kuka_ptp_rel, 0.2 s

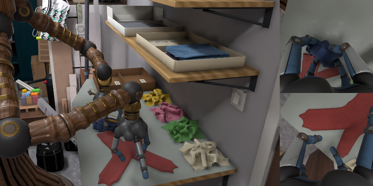R joints 82 59 -96 113 59 -97 21, 548 -430 888, 0 0 -100, 98 18 0, 45, tips 0 -33 179, 146 0 157, 0 32 179, -146 0 157. L joints 29 56 -103 112 54 -89 -7, 483 -40 828, 0 -4 -100, 6 100 -4, 49, tips 0 20 179, 55 0 179, 1 -48 185, -55 0 179. Torso joints 401. Camera 379 -1274 1552, 21 89 -41, 98 -22 3

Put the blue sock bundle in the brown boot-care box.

R: GRIP(45.2)
L: PTP_REL {A1 -0.02, A2 0.13, A3 0.23, A4 0.18, A5 0.20, A6 -0.22, A7 0.04}
L: GRIP(33.0)
L: SET_middle({middle_x 0.0, middle_y 1.8, middle_z -0.5})
